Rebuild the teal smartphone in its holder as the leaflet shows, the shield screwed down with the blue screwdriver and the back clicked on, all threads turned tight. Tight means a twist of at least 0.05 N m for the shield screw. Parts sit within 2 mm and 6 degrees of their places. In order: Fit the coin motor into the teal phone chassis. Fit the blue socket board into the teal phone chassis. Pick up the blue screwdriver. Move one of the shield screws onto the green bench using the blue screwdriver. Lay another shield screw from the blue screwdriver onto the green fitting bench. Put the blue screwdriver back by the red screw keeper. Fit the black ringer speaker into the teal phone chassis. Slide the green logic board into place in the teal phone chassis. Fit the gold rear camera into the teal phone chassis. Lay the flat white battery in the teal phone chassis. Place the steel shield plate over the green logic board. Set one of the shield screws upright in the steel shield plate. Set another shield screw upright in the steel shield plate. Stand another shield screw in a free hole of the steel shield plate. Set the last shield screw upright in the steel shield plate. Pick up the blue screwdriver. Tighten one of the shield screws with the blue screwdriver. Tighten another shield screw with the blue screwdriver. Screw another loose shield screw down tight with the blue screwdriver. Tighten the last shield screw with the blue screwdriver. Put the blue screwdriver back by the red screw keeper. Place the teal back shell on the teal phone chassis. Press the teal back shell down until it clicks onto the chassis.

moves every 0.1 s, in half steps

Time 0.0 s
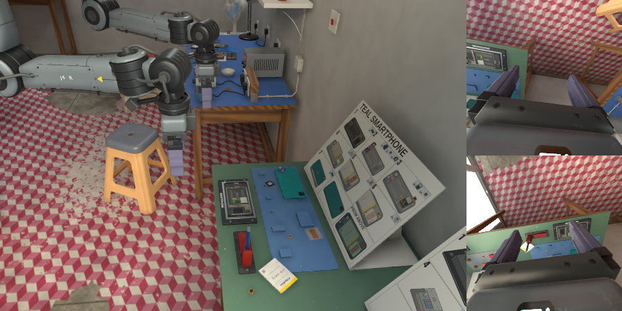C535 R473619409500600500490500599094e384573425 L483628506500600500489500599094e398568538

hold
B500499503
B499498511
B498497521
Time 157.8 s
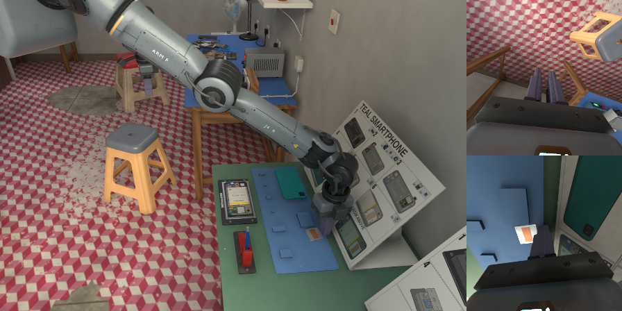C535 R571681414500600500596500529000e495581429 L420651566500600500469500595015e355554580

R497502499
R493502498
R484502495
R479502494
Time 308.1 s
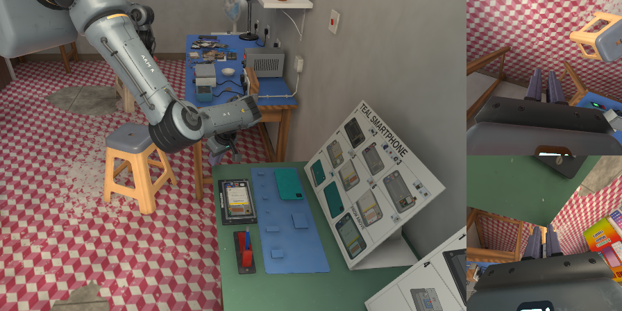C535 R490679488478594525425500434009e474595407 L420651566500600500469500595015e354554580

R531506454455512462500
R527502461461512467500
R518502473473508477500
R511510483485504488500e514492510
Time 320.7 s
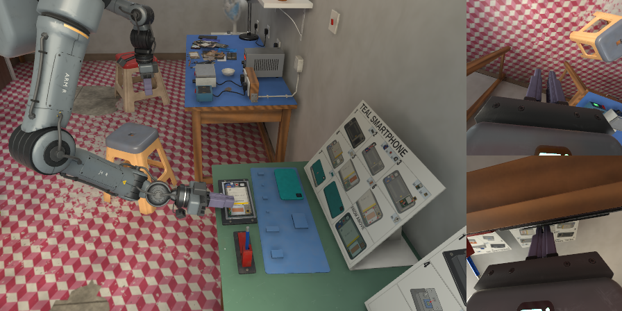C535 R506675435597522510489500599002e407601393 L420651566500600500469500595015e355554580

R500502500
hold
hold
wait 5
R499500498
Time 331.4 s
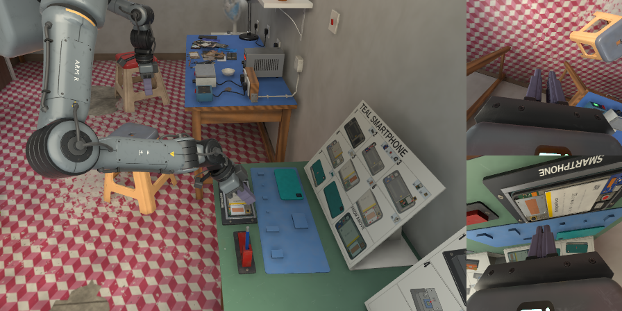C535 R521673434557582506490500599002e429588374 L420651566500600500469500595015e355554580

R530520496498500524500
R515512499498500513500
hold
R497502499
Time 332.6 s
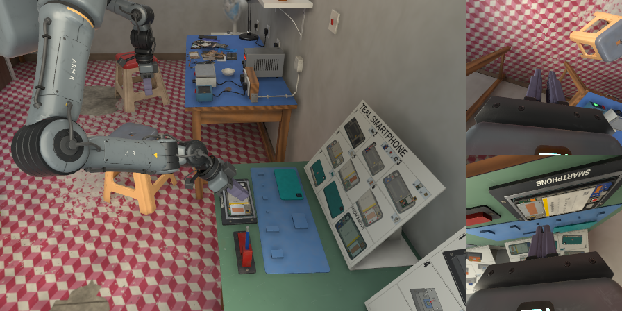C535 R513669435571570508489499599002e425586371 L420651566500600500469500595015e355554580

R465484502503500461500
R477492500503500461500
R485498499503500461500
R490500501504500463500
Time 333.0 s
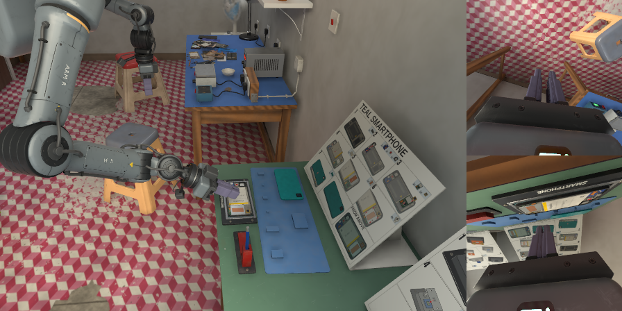C535 R509667435588547510489500599002e416590376 L420651566500600500469500595015e355554580

R489502499504500463500
R489504499504502463500
R489504499504500467500
R494502500502500480500
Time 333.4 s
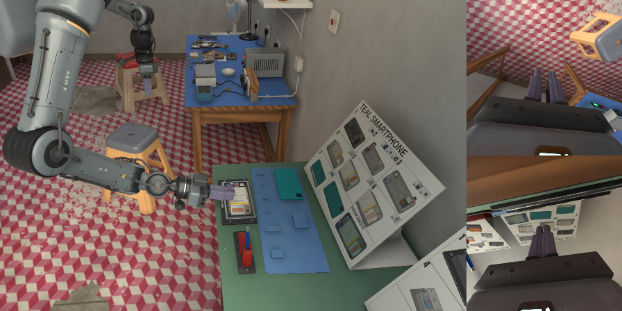C535 R506668435597523511489500599002e411597385 L420651566500600500469500595015e355554580

R499502498
R500510500
R500520500
R501524502
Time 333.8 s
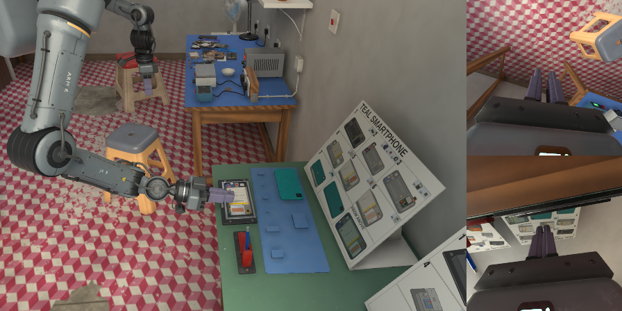C535 R506671435597522510490500599002e410598388 L420651566500600500469500595015e355554580

R500522500
R500516500
R500510500
hold
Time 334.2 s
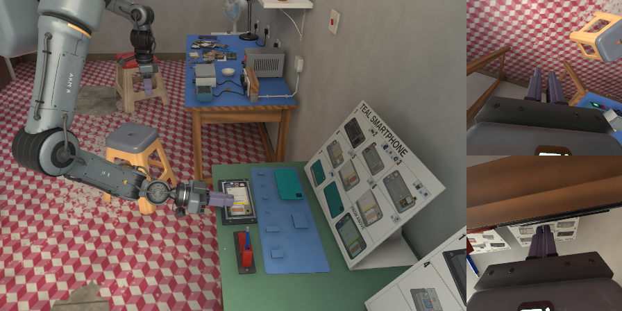C535 R506674435597522510490500599002e411600391 L420651566500600500469500595015e355554580

hold
hold
R499504498
R499506498
hold
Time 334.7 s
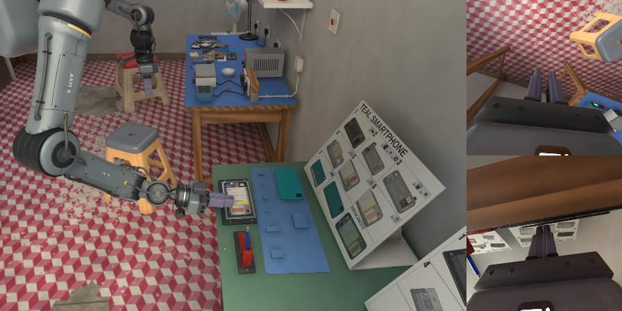C535 R506674435597522510490500599002e411600391 L420651566500600500469500595015e355554580

hold
hold
R502502499
hold
hold
R500500500
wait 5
R499502503
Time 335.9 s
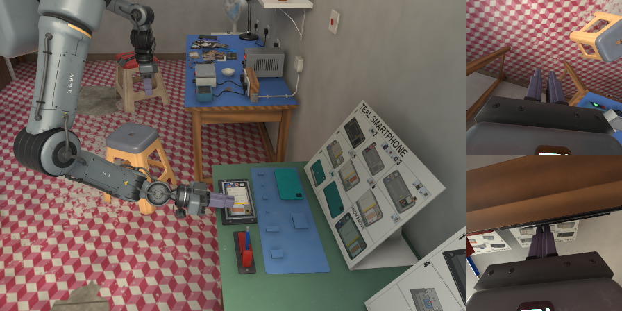C535 R506675435597522510490500599002e411601391 L420651566500600500469500595015e355554580

hold
hold
hold
hold
R499502498
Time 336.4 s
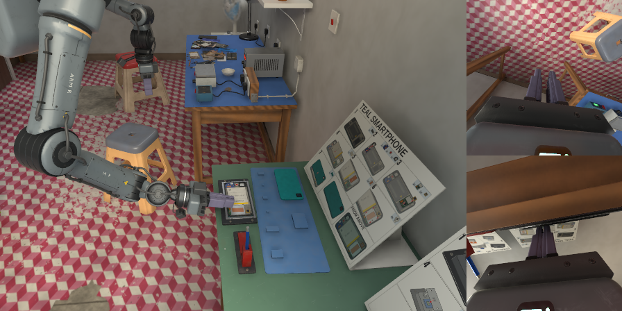C535 R506675435597522510490500599002e411601392 L420651566500600500469500595015e355554580

hold
hold
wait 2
R500502500
hold
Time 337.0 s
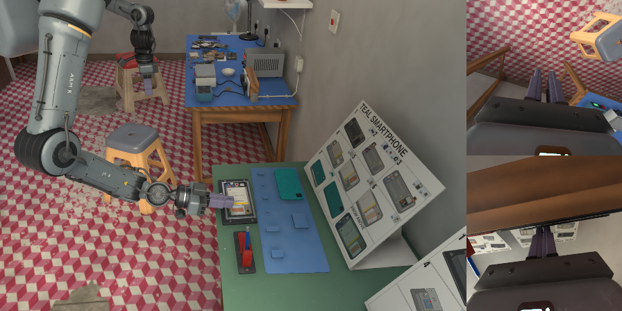C535 R506675435597522510490500599002e411601392 L420651566500600500469500595015e355554580

hold
hold
hold
hold
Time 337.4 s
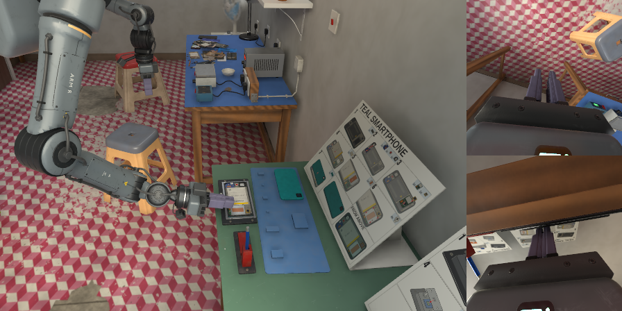C535 R506675435597522510490500599002e411601392 L420651566500600500469500595015e355554580

hold
R498498501
hold
R496498499
R496496499
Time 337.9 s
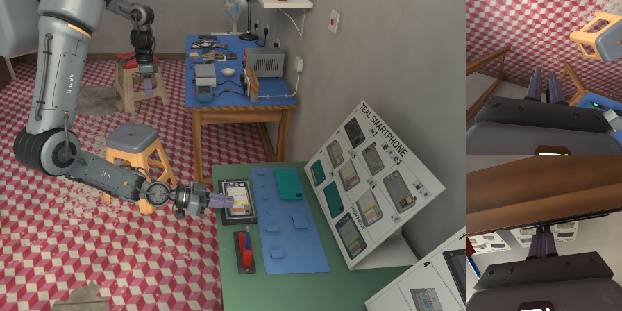C535 R506675435597522510490500599002e411601392 L420651566500600500469500595015e355554580

hold
R500500500
hold
hold
R500482500
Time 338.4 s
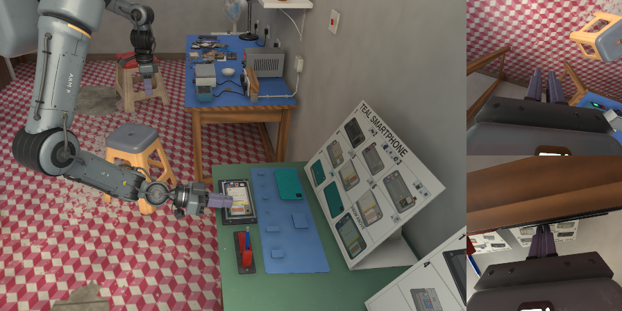C535 R505675435597522510490500599002e410600391 L420651566500600500469500595015e355554580

R500464500
R504466499499500509500
R508476499498500518500
R513484500498500524500
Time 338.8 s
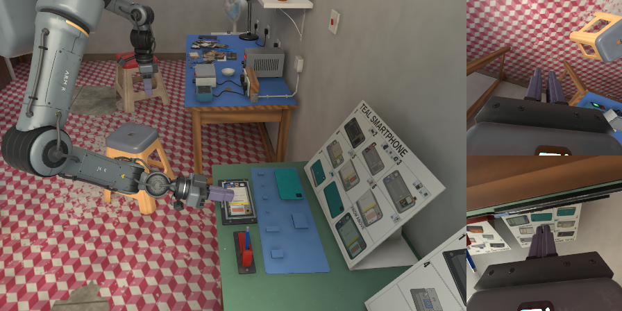C535 R506668435595529510490500599002e410596385 L420651566500600500469500595015e355554580

R511492502498500530500
R511496502497500535500
R513498500495500535500
R513500500495500534500
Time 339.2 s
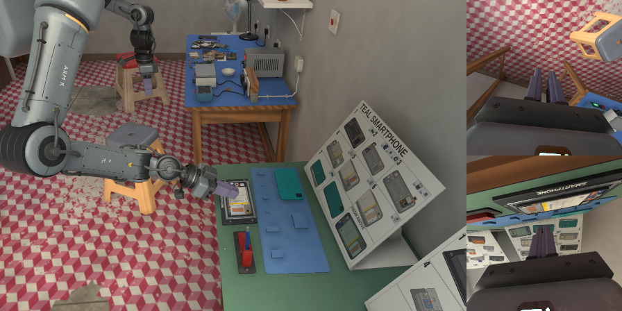C535 R509667435585552509490500599002e415590377 L420651566500600500469500595015e355554580

R515502501496500533500
R525510500497500535500
R539518497497500535500
R547526495497500535500
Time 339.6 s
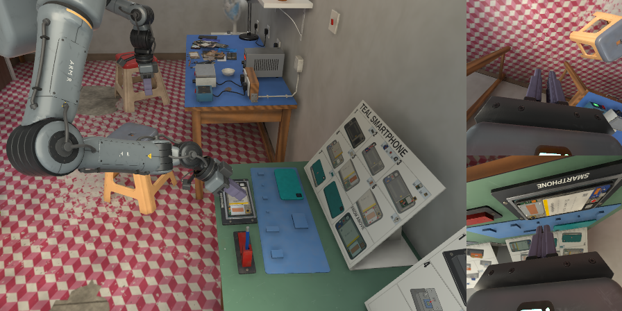C535 R515669435569572507490500599002e424587372 L420651566500600500469500595015e355554580

R546530493497500535500
R538526493498498530500e549512513
R528520495498498524500
R514510497498500513500
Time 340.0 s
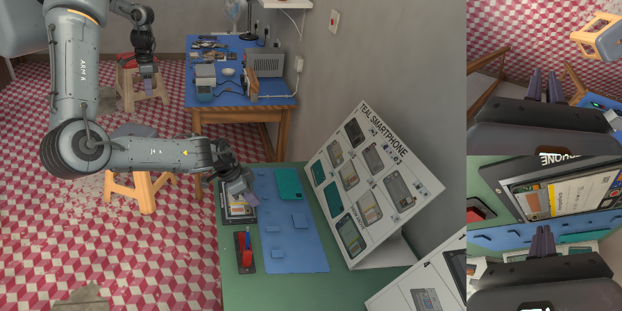C535 R524675433552585505490500599002e435589375 L420651566500600500469500595015e354554580

R503504501
hold
hold
hold
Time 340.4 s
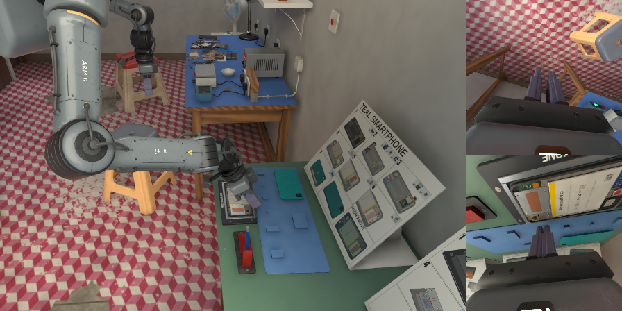C535 R524675433550586505490500599002e435590375 L420651566500600500469500595015e354554580

hold
R500500500e471522520
Re443544545
Re435548558
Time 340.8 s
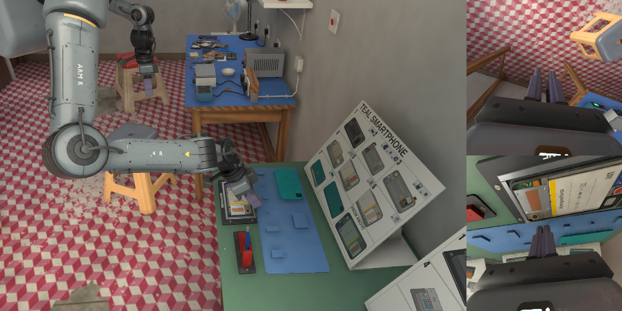C535 R524675433550586505490500599002e429595380 L420651566500600500469500595015e355554580

Re439546563
Re446542569
Re451538574
Re458534576
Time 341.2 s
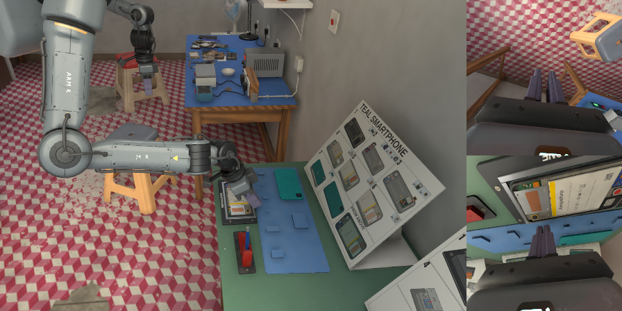C535 R524675433550587505490500599002e417604395 L420651566500600500469500595015e355554580

Re463530578
Re469526582
Re474522585
Re480518585
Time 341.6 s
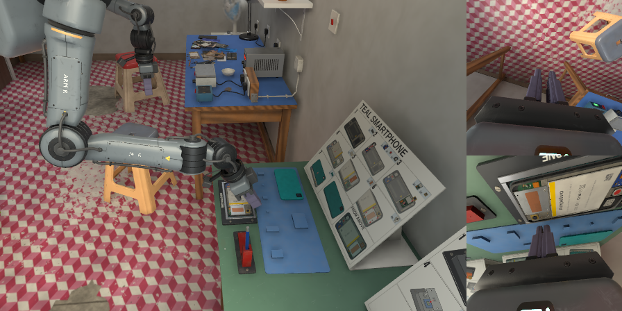C535 R524675433550587506490500599002e410610414 L420651566500600500469500595015e355554580

Re488512570
hold
hold
hold
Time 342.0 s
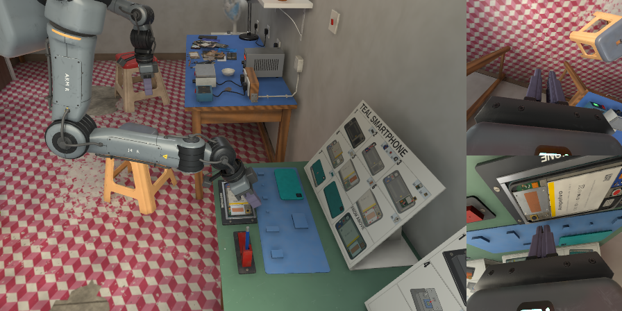C535 R524675433550586505490500599002e408611423 L420651566500600500469500595015e355554580

hold
R498500501498498501511
R491498492497488503500
R485496486496474506500
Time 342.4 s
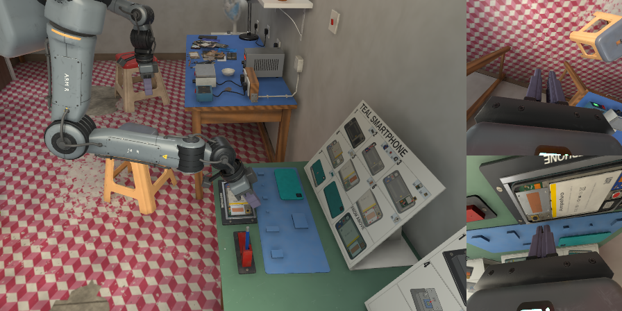C535 R523675433549587506486501599002e408611422 L420651566500600500469500595015e355554580

R480498479492454509500
R475500475488434515500
R467502471485422518500
R464502468487420517500
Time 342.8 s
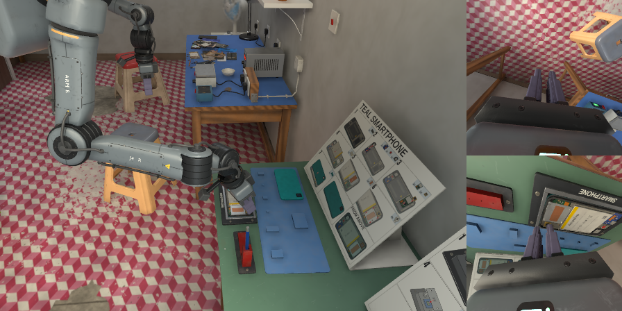C535 R517675427535592518443506582013e415611414 L420651566500600500469500595015e354554580

R461502467494420513500e560480422
R463500466501418508500e558458385
R461500467504416507500e559434364
R461500467506418506500e565418370
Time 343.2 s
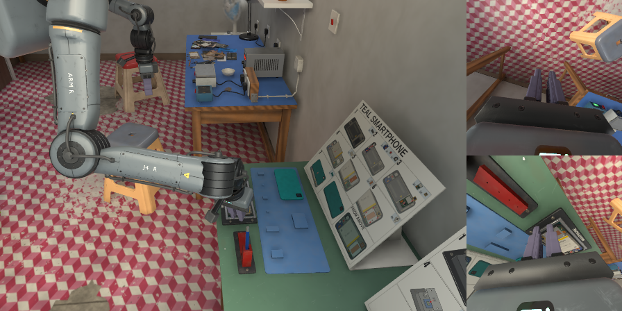C535 R509675420514594530406503533013e427602391 L420651566500600500469500595015e354554580

R468500475508426506500e568416396
R475504481508440504500e565426425
R483512487505464502500e540452457
R488518489e515478482
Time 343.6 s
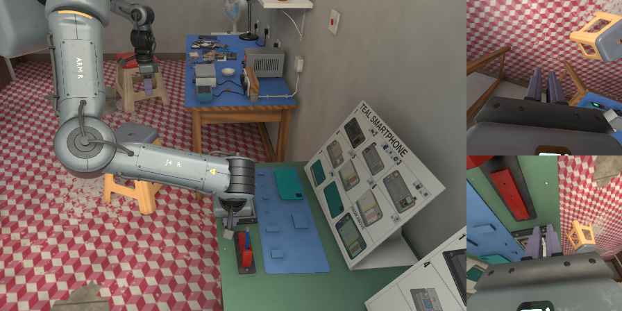C535 R504676415496593537401500490013e440587374 L420651565500600500469500595015e354554580

R492512494
R497504499
hold
hold
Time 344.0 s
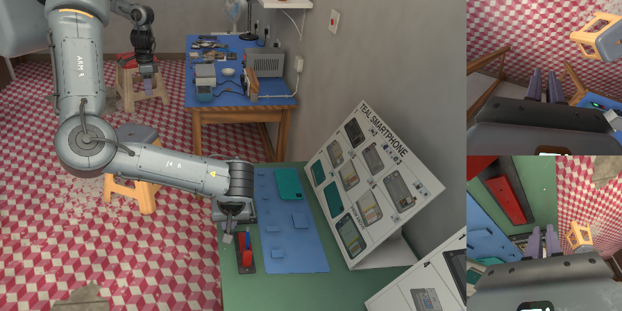C535 R503678415495593537401499489013e440586373 L420651566500600500469500595015e355554580

hold
R498500482487500498497
R497502461473500496496
R494504445463500496500
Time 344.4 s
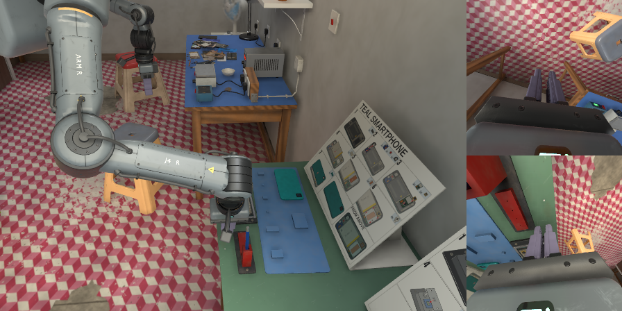C535 R502678409497597524401499489008e439585372 L420651566500600500469500595015e355554580

R493504443458500495500
R493504456467500496500
R496508470482500498500
R499512484493500498500
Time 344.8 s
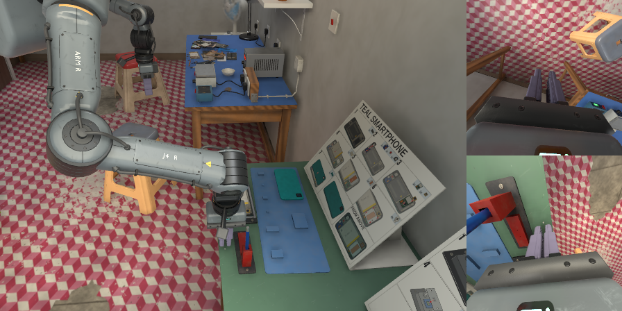C535 R501680400499600504401500490008e439582369 L420651566500600500469500595015e355554580

R498514494
R501510502
hold
hold
hold
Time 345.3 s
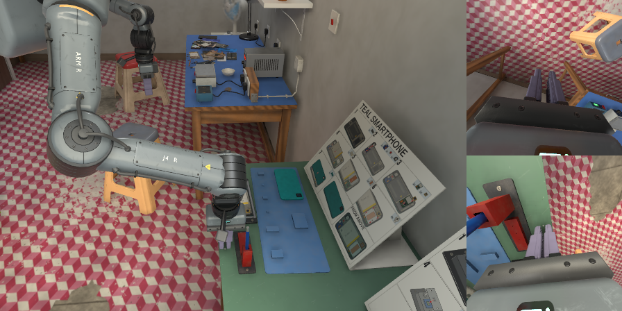C535 R501681400500600504401500490008e439583370 L420651566500600500469500595015e355554580

R497504499
R497508499
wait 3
R500500500
R502498499
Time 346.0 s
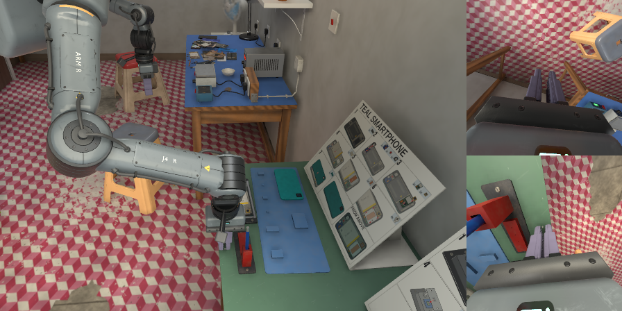C535 R501682400499600504401500490008e439583370 L420651566500600500469500595015e355554580

hold
hold
hold
R501500502500500500497
hold
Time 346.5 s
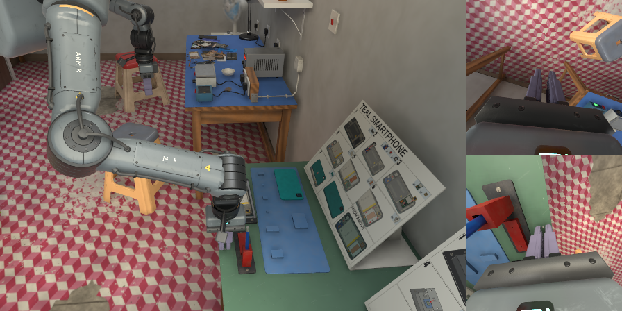C535 R501682400500600504401500490008e439583370 L420651566500600500469500595015e355554580

hold
hold
hold
hold
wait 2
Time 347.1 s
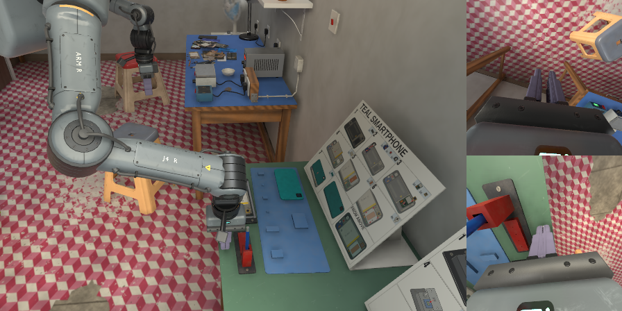C535 R501682400500600504401500490001e439583370 L420651566500600500469500595015e355554580

R498490501
R499480504
R499482509
R499488515
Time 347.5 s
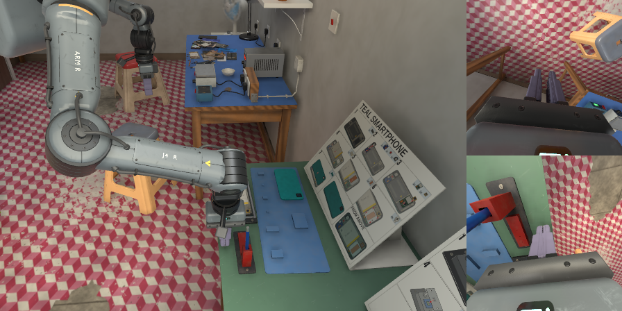C535 R501679401500600504401500490001e439582369 L420651566500600500469500595015e355554580

R498494511
hold
hold
Re496508506
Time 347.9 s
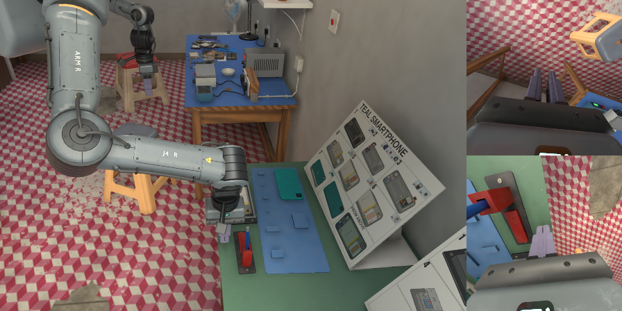C535 R500678402500600504401500490001e439582369 L420651566500600500469500595015e355554580

Re482528521
R500500500e471546538
Re469552546
Re471552552
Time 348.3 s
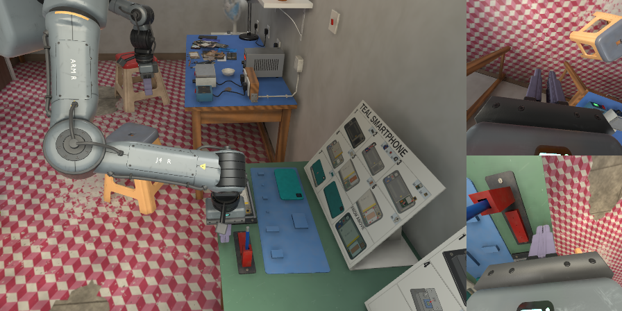C535 R501678402500600504401500490001e433591376 L420651566500600500469500595015e355554580

Re476550555
Re482544553
R500502500
hold
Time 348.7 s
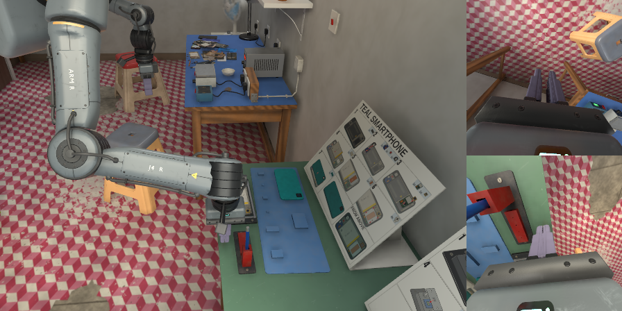C535 R500678403500600504401500490001e430599386 L420651566500600500469500595015e355554580

R501500497498500501500
hold
hold
R500484494501504497500e492490488
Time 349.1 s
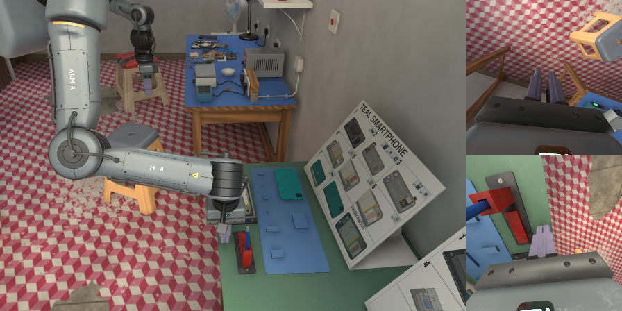C535 R501678402499600503401500490001e430599386 L420651566500600500469500595015e355554580

R502470482504514492500e479476469
R509478470513538476500e432474468
R513492458522562461500e382492502
R513496445526574453500
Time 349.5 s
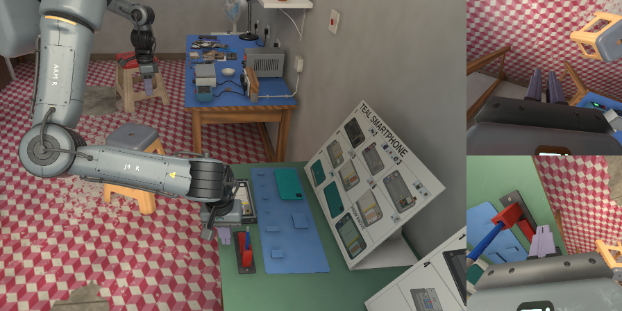C535 R502674396518598510403516518001e416595382 L420651565500600500469500595015e355554580

R516494435526576451500
R517492433532574451500
R515492432541570452500
R513492432552562455500
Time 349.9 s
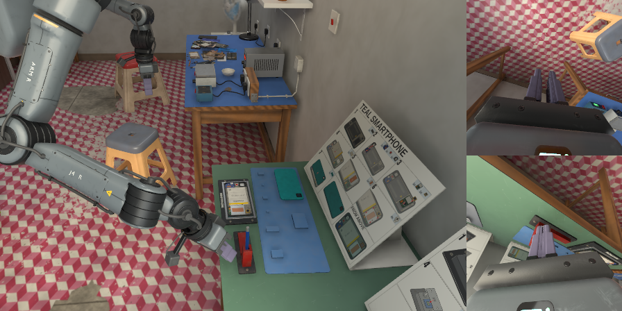C535 R506672382557581512438533571001e396598396 L420651566500600500469500595015e355554580

R512492435558556455500
R513490439558554455500
R509494446555548458500
R506508462539534472500
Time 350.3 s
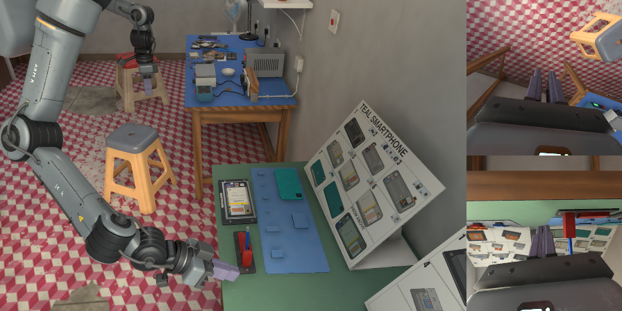C535 R508670368585551512481508598001e397603404 L420651566500600500469500595015e355554580

R504518473520518485500
R504526486508508493500
R501532496
R501530502e519506500
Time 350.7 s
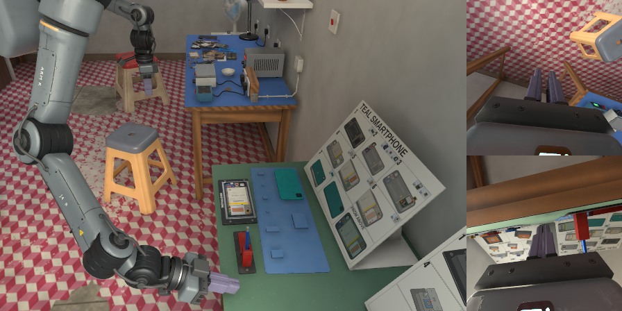C535 R508676365590544509490500599001e402604404 L420651566500600500469500595015e355554580

R500522500e517506500
R500512500
hold
hold
